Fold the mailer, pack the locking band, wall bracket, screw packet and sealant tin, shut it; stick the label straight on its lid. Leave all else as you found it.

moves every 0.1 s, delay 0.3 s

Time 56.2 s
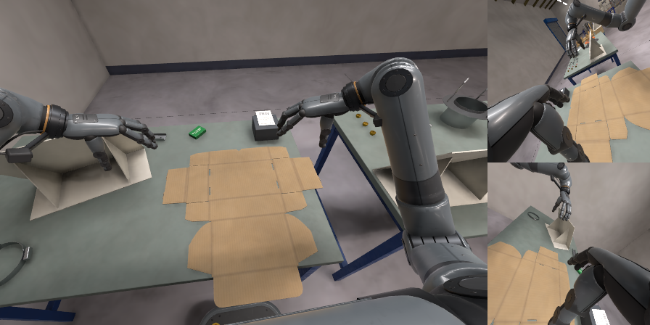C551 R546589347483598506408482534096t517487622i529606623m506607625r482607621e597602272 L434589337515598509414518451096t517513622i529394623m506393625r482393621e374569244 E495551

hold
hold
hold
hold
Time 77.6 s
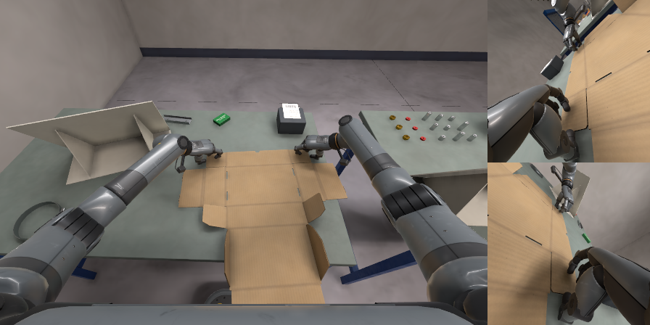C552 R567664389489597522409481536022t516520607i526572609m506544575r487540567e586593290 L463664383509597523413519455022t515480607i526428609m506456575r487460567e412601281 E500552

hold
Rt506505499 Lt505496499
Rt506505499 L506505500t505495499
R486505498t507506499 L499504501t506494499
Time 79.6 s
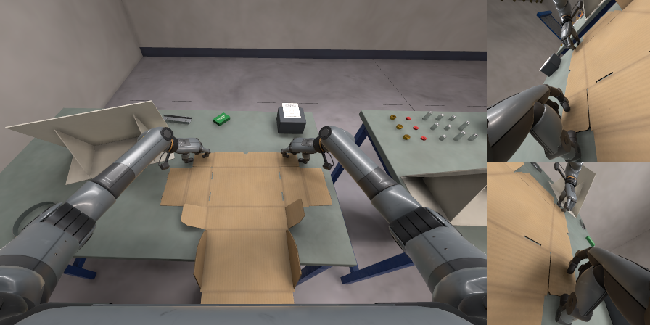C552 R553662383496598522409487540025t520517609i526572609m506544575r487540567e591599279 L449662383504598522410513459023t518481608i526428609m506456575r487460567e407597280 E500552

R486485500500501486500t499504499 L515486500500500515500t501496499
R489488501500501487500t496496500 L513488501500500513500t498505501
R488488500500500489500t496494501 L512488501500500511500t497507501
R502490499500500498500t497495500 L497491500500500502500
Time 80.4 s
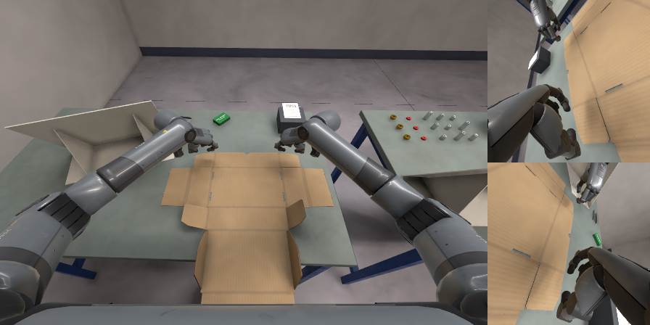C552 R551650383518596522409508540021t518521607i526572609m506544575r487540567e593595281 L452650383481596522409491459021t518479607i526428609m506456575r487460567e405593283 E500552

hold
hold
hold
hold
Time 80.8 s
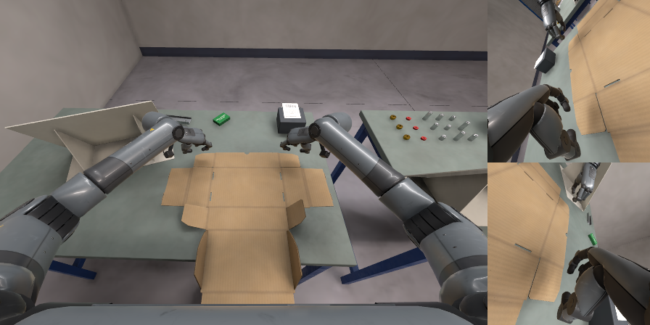C552 R553650383515596523409505540021t517521608i526572609m506544575r487540567e594595280 L450650383484596522409495459021t518479607i526428609m506456575r487460567e403592282 E500552

R500500499
R500500499499500500500
hold
R500500500
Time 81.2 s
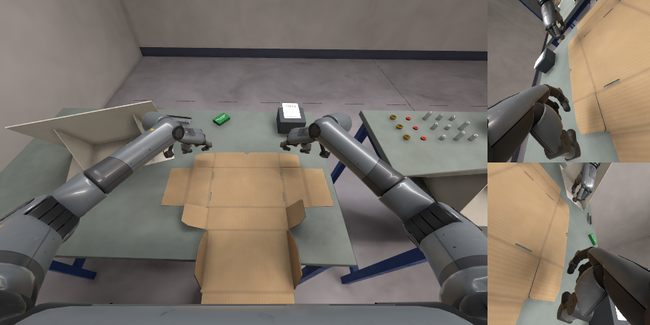C552 R553650383515596523409505540021t517521608i526572609m506544575r487540567e595595280 L450650383484596522409495459021t518479607i526428609m506456575r487460567e403592282 E500552

hold
R501502499501498502500 L499502499500502498500
R504507497501495508500 L497508498501506492500
R507512496501493512500 L495512498501508488500
R507514496502492514500 L495513498501509486500
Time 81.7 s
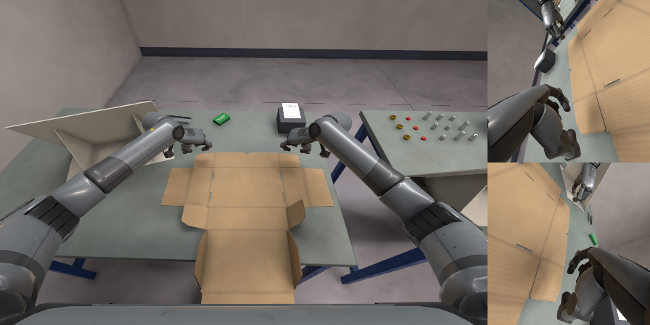C552 R553650383515596522408505540021t517521608i526572609m506544575r487540567e595595280 L450650383485596522409495459021t518479607i526428609m506456575r487460567e403592282 E500552

R506514497502492514500 L495514498502509486500
R506514497501493512500 L496515498502508488500
R504516497501494509500 L497516498501506491500
R502518499 L499518499500503495500
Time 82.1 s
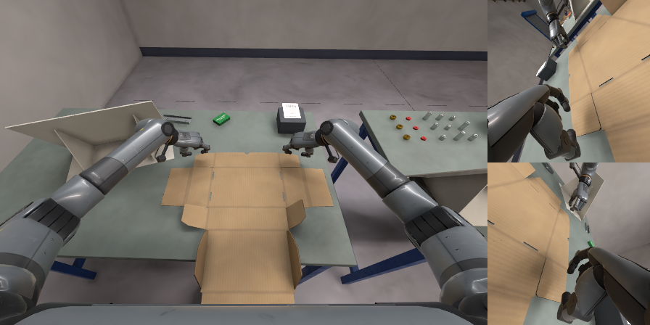C552 R555656381495597525405487530021t517521608i526572609m506544575r487540567e594597279 L449656382505597525405512471021t518479607i526428609m506456575r487460567e404594281 E500552

R499517500 L501517500
R494509500 L506509500
R491504499 L509503499
R489503500 L511503500
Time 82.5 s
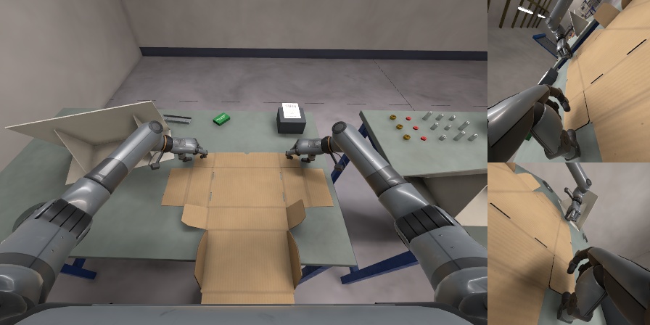C552 R556663381483595526405477523021t517521607i526572609m506544575r487540567e590598281 L448664381518595525405524478021t517479607i526428609m506456575r487460567e410596283 E500552

R489504500499500501500 L511503500
R490504500t502501500
Lt502498500
Rt503503499 L508504501t503497500
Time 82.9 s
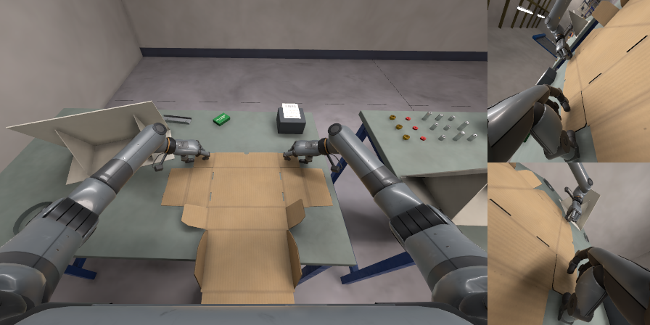C552 R554663381484595526405478523023t516519608i526572609m506544575r487540567e589599282 L450664382517595525405523478023t516481608i526428609m506456575r487460567e410597284 E500552

Rt504504499
R493501501t504505499 L507501501t503495499
R495493500t505505499 L505493501t504494499
R495484500t505506499 L505484501
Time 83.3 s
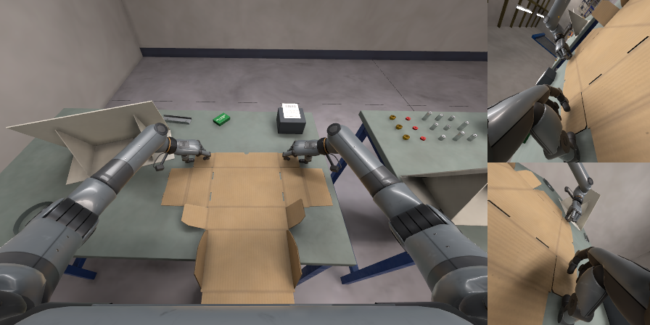C552 R553663381484595525405478523024t515517608i526572609m506544575r487540567e589599282 L451663382516595525405522478025t516483608i526428609m506456575r487460567e410597284 E500552

R493477500t504507498 L508477500t503493498
R490477499t502508497 L510477498t502492498
R488481499t502509497 L512481498t503491497
R486484500 L514484499t503491497e494496499
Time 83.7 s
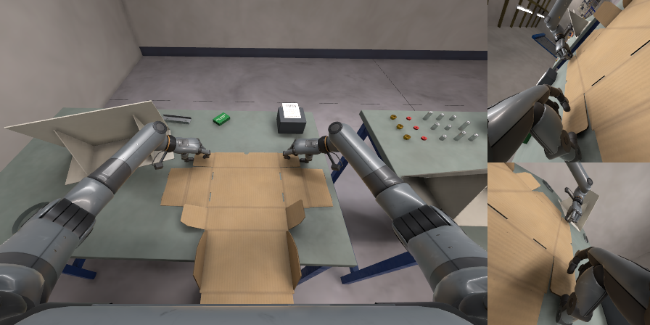C552 R553659380483595525405477523025t518517609i526572609m506544575r487540567e592598280 L451659381517595525405523478025t517483609i526428609m506456575r487460567e407596282 E500552

R484486500t502508499 L516486500e496496499
R490490500t502508499 L510490499t503492499e497498499
R507497500 L493497499t503494499e495498497
R518500500t500502501 L482500500t501499501
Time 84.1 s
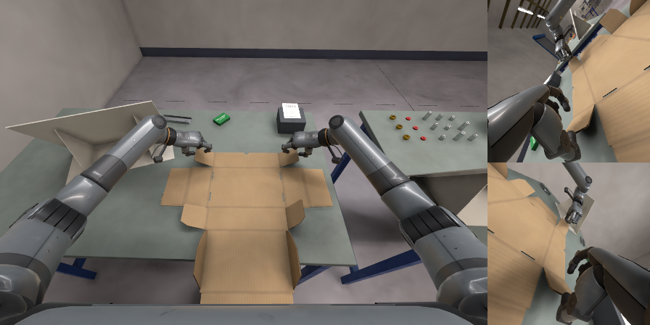C552 R549650381483595525405477523022t518520606i526572609m506544575r487540567e593597280 L455650382517595525405523478022t517480606i526428609m506456575r487460567e405594283 E500552

R513499500t498496502 L487499501t498504502
Rt498494502 Lt497505502
Rt498495501 Lt498504501
hold
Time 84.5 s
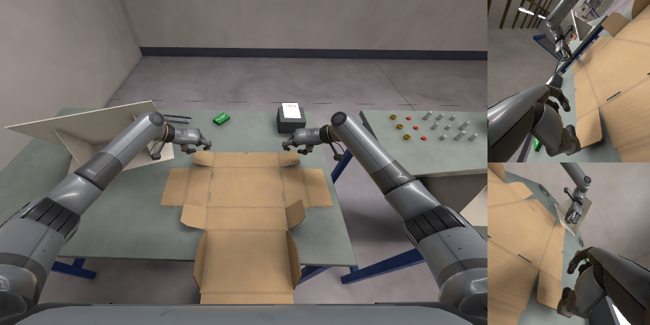C552 R552648380483595525406477523016t519526606i526572609m506544575r487540567e595596279 L452648381518595525405523478016t520474606i526428609m506456575r487460567e403593281 E500552

hold
Lt500501500
L500500499
R500500500
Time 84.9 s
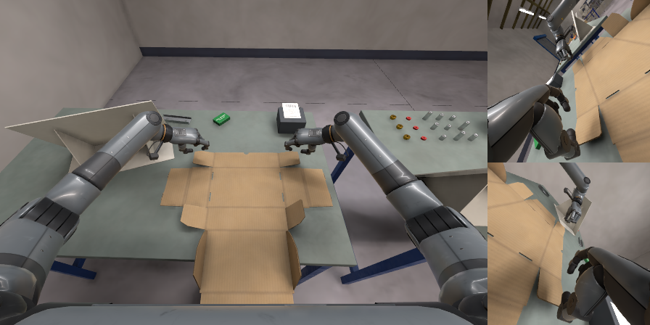C552 R552648381483595525406477523021t517521608i526572609m506544575r487540567e595596279 L452648381518595525405523478021t517479607i526428609m506456575r487460567e403593282 E500552

hold
hold
R510501481495495500500e510495495 L488501482495505500500
R520502462489490501500e517492489 L477502463489510500500
R524502455487489501500 L472502455487511499500
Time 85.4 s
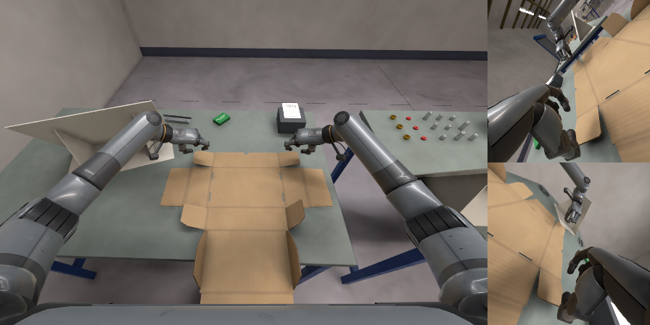C552 R552648381483595525406477523021t517521608i526572609m506544575r487540567e595596279 L452648381518595525405523478021t517479607i526428609m506456575r487460567e403593281 E500552

R525502456487489501500 L472503455487511499500
R531508460492493500500 L467508461492507500500
R535514465 L464515466
R534521469 L466521470
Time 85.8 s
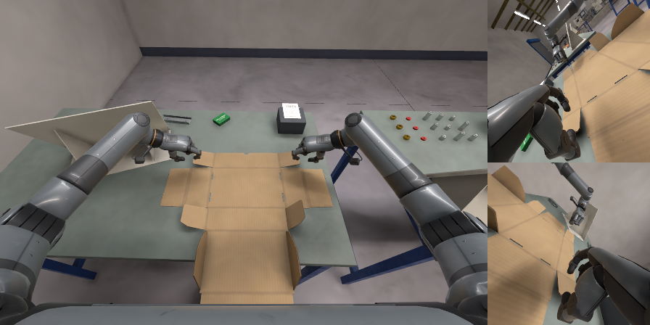C552 R560649365480598508403479514021t517521608i526572609m506544575r487540567e602594274 L442650365520598508403521487021t517479607i526428609m506456575r487460567e396591276 E500552

R527524475 L473524475
R515526487499500500500 L485526487
R503524497 L497525497
R495515501 L505515501
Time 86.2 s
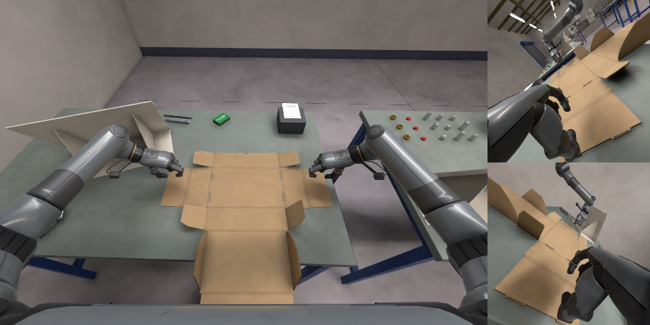C552 R574657350479598503403479511021t517521608i526572609m506544575r487540567e608595264 L428657351520598503403521490021t517479607i526428609m506456575r487460567e390592266 E500552

R492505500 L508504500
R490502499 L510502499
R490502499 L510502499t500500501
R490503500t501501500 L510502500
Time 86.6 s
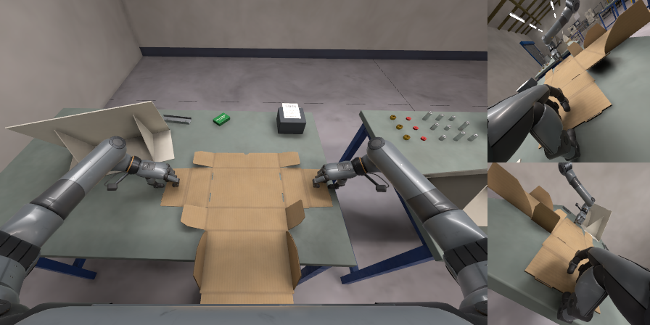C552 R576664348480598502403479511021t517521607i526572609m506544575r487540567e606597264 L427664349520598503403520490021t518479607i526428609m506456575r487460567e392594265 E500552

L509503500499501498500
Rt502504499 Lt501496499
hold
Rt502506498 Lt501495499
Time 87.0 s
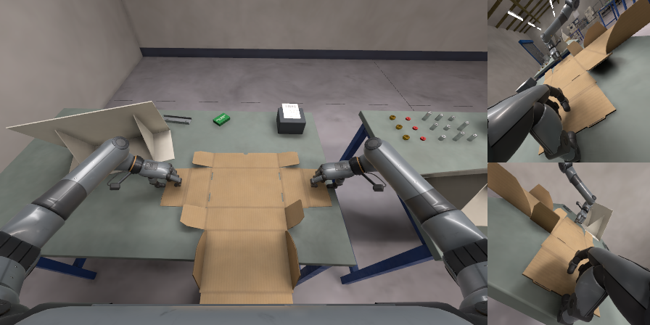C552 R574664349481598503403481511025t516517609i526572609m506544575r487540567e606597264 L428664349519598503402519490024t517483609i526428609m506456575r487460567e392594266 E500552

R493502499 L507502499t501494499
R494495499t502507498 L506495499e496496499
R494486500t502508498 L504486499t502492498
R493479501t502509497e507493499 L506479500t502491497
R491479500500499501500 L509479499500500499500
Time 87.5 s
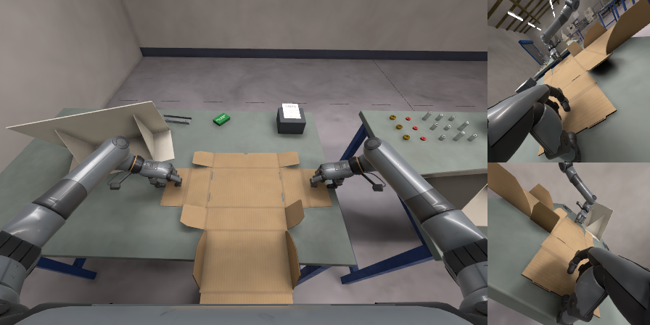C552 R574664348481598503403481511025t517517608i526572609m506544575r487540567e606597263 L428664349519598503402520490025t516483609i526428609m506456575r487460567e391593266 E500552

R489481499t502509497 L512481499t502490497
R487484500t501509498 L514484499
R485486500 L515486500t502491498
R483487500t501508499 L517488499t502491498
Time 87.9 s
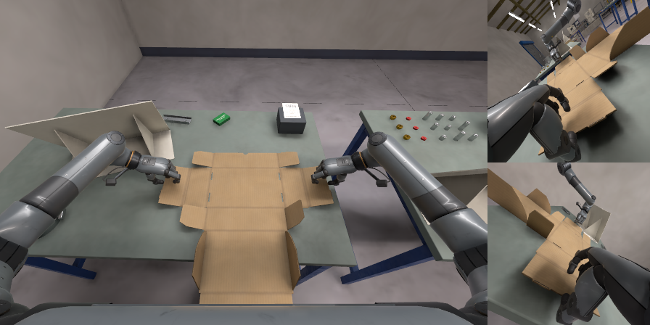C552 R573655348480598503403480510023t517519607i526572609m506544575r487540567e609594262 L429655349520598503403520490024t517482608i526428609m506456575r487460567e388590264 E500552

R481489500t501508499 L519489499
R482492500 L519492499
R488497500 L513497499
R494501500t500503501 Lt501497501
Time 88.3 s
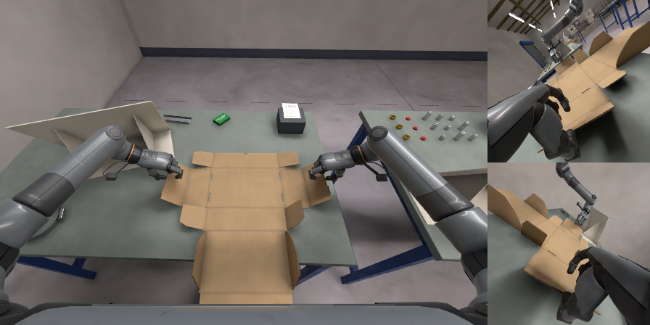C552 R568649349480598503403480510020t518522605i526572609m506544575r487540567e610593262 L434649349520598503403520490020t517478605i526428609m506456575r487460567e387589264 E500552

Rt500501502 Lt501499502
Rt500499503 Lt501501504
Rt499497504 Lt501503504
Rt499496505 Lt501504504
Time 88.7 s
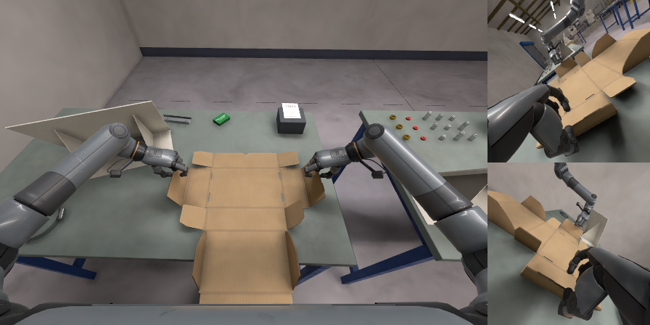C552 R564646348480598502403480510015t518527604i526572609m506544575r487540567e610593262 L438646349520598503403520490015t518473604i526428609m506456575r487460567e387589264 E500552

Rt499496505 Lt500504504
Rt499497504 Lt501504504
Rt499497503
Lt501503503
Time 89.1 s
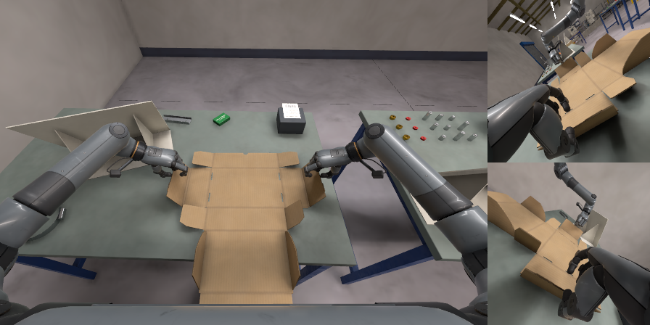C552 R564646349480598503403480510019t518523607i526572609m506544575r487540567e610593262 L438646349520598503403520490018t518476607i526428609m506456575r487460567e387589265 E500552

Lt501502502
Rt500501501
Lt501499501
Rt500503500 Lt501498500
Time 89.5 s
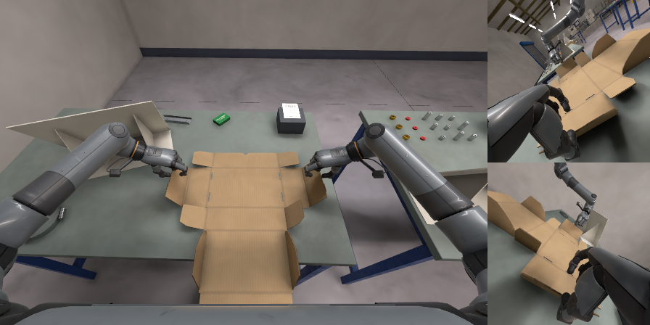C552 R565646349480598502403480510023t517519609i526572609m506544575r487540567e610593262 L438646349520598503403520490023t517481609i526428609m506456575r487460567e387588265 E500552

Rt500504500
R495504500t500505500 L504505500t501497500
R489502500500500499500 L510503499499500502500t501496500
R482501500500500496500t500506500 L516501498499500505500
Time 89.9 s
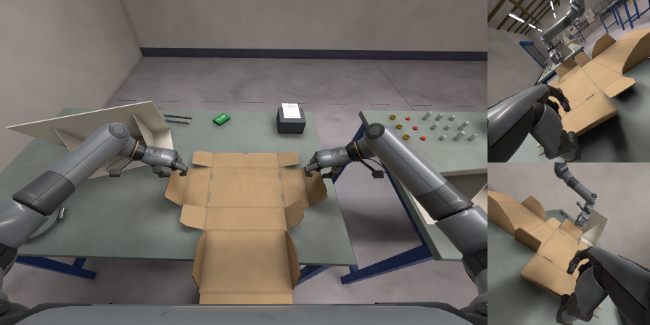C552 R565646349481598502402480510025t517517609i526572609m506544575r487540567e610593262 L438646349520598503402520490024t517482609i526428609m506456575r487460567e387588264 E500552

R478503500499500494500 L520502499500500506500t502496500
R478505500499500494500t500505501 L521505499500500505500t502496501
R478509500500500496500 L522509499499500504500
R478512500500500498500t500500502 L522512499499500503500t502498502
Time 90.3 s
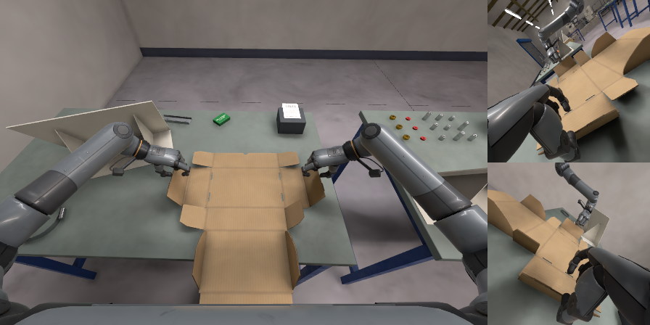C552 R560645349485599503402485510022t517520607i526572609m506544575r487540567e610592264 L441645349514599503402514490023t516481607i526428609m506456575r487460567e387588266 E500552

R478514500t500497503 L522514498
R482512499t500494504 L518513498t501504503
R502500499t500493504 L497500500t501505503
R522484499t500495502 L476484500t500504502
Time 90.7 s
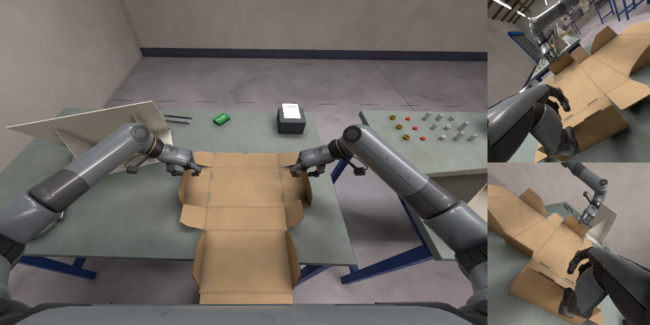C552 R551646349491600503401491510013t518528604i526572609m506544575r487540567e607594266 L450646349508600503401508490015t518473605i526428609m506456575r487460567e390589269 E500552

R532476499 L467476499
R530475499500500500500t500498500 L470475499
R518484500t500500499 L482484500t499500499e491487497
Rt500501498e504494500
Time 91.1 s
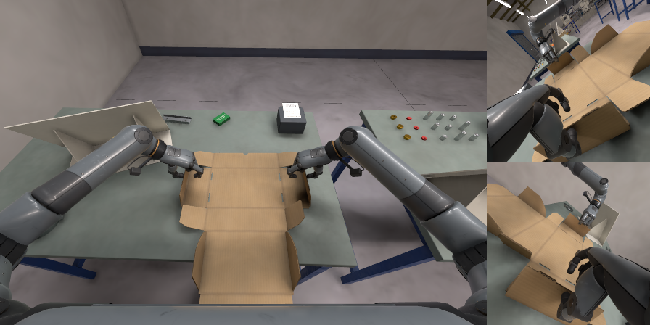C552 R555644348491600502401491511022t517520610i526572609m506544575r487540567e611591263 L446644348508600502401508490022t519480609i526428609m506456575r487460567e387586265 E500552

Rt500502498 Lt499499499
Lt499499499
R497501500 L500500498
R479504500499499499500 L501503489498498500500
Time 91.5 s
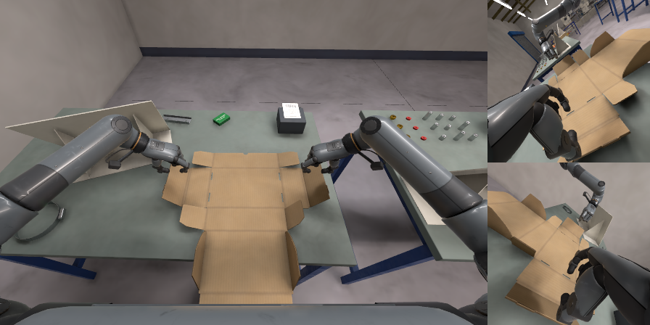C552 R561638348491600502401491511023t518519608i526572609m506544575r487540567e613588262 L440638348508600502401509490022t518480609i526428609m506456575r487460567e384583265 E500552

R460507499497498498500 L503506480496497499500
R450508499496497498500 L503507476496496499500
R450508500497498498500 L502507476496496500500
R451510499497498498500 L503508475496496500500
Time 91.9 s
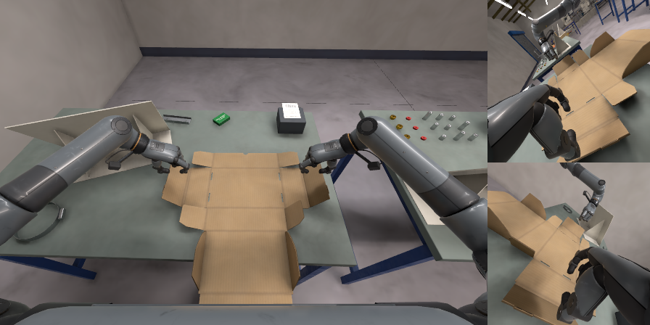C552 R555640348492600501401492510022t518520607i526572609m506544575r487540567e609590266 L440639345509600500401509488021t517479608i526428609m506456575r487460567e383583262 E500552

R451511499497498499500 L504509476496496499500
R451512499497498499500 L504511476496497499500
R452513499497497498500 L503511477496497499500
R453516499497497498500 L503513479496497499500
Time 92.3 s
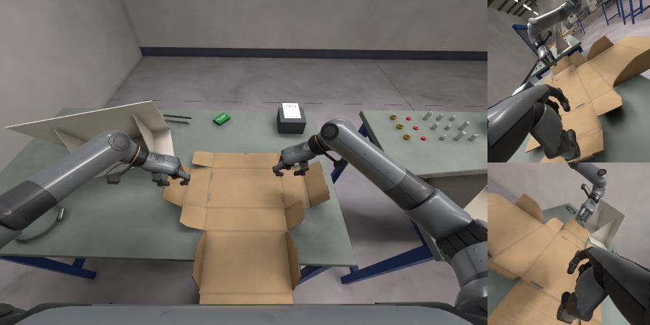C552 R533644347495600495400496506022t517520607i526572609m506544575r487540567e600595275 L442643334509599495402508482021t517479608i526428609m506456575r487460567e380582254 E500552

R453518499498498499500 L503516480496497500500
R455520499498498499500 L503517480496497500500
R458522499498498499500 L503517482496497499500
R471522500499499499500 L503517489
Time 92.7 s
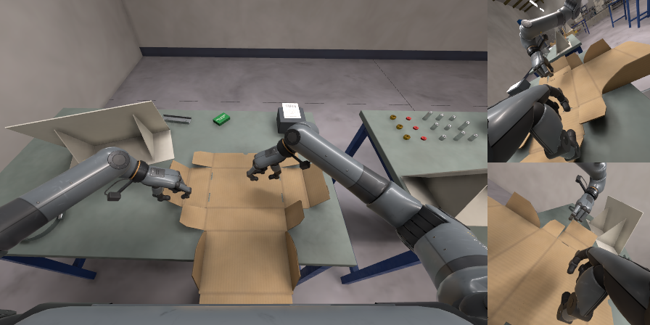C552 R510652347498599489400499502022t517520607i526572609m506544575r487540567e587599283 L444649323511599489403508476021t517479608i526428609m506456575r487460567e379582248 E500552

R485522500 L503516496
R495521500500500500500 L504515500
R499519499 L506514500
R501511499 L512508500
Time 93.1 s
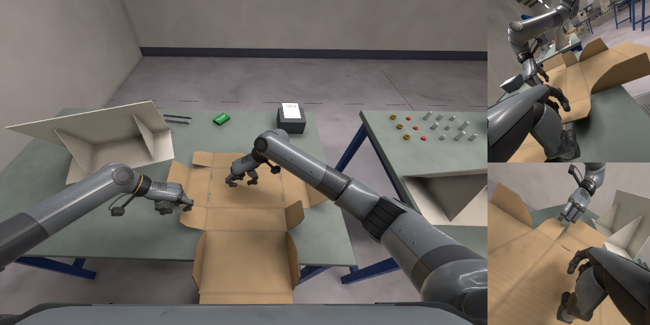C552 R497660346500599486400500500022t517520607i526572609m506544575r487540567e575601287 L445656318512598486404508473021t517479608i526428609m506456575r487460567e380584245 E500552

R501507499 L517500500
L515490501
L513481501500499501500
Rt500503501i500497500m500500498r500500499 L522475502499496501500
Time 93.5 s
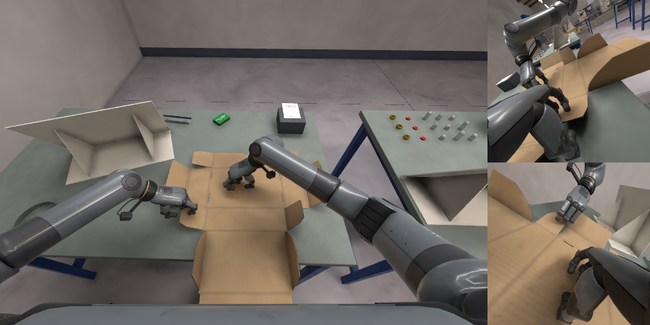C552 R496665347500599486400500500022t518520606i526572608m506544575r487540567e573602288 L448660318512598486404508473021t517479608i526428609m506456575r487460567e381588247 E500552

Rt500506500i500495499m500500497r500500497 L533474503498492502500
Rt500507499i499493498 L541482504498487503500
Rt500507500i500495499m500500497r500500497 L544492504497483503500
Rt499504501i500500501m500500497r500500497 L541501504497482503500
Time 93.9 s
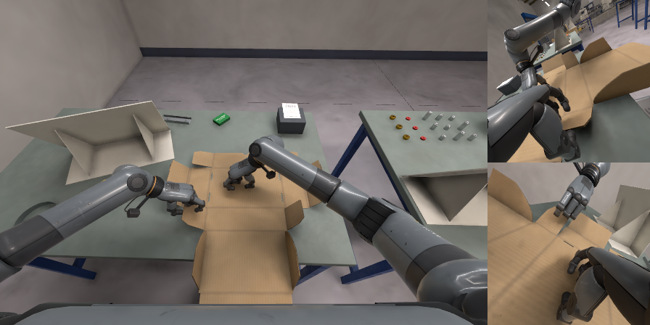C552 R496665347500599487400500500021t518520606i526571608m506544574r487540566e573602288 L457651318511598486405506469022t517480608i526428609m506456575r487460567e381587249 E500552

Rt499497502i501506502m500500503r500500503 L535508504497483504500t501499500
Rt499496503i501508502 L531518504497483504500
Rt499495503i501508502 L528526504498482504500
Rt498496503m500500501 L522531503498483504500
